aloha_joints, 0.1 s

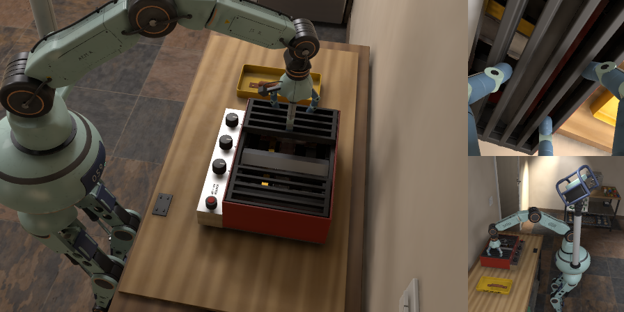R joints -17 47 63 -2 65 -72, 606 184 990, 0 0 -100, 0 100 0, 86, tips 0 -50 147, 45 25 146, -44 25 146. Torso joints 307. Base. Camera 634 -758 1954, -12 62 -77, 98 20 0
[-0.294, 0.818, 1.107, -0.030, 1.126, -1.265, 0.60, 0.000, -0.050, 0.147, 0.045, 0.025, 0.146, -0.044, 0.025, 0.146, 0.307, 0.000, 0.000, 0.000]

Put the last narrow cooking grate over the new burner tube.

[-0.294, 0.825, 1.102, -0.032, 1.127, -1.263, 0.58, 0.000, -0.050, 0.147, 0.040, 0.023, 0.147, -0.045, 0.026, 0.146, 0.307, 0.000, 0.000, 0.000]
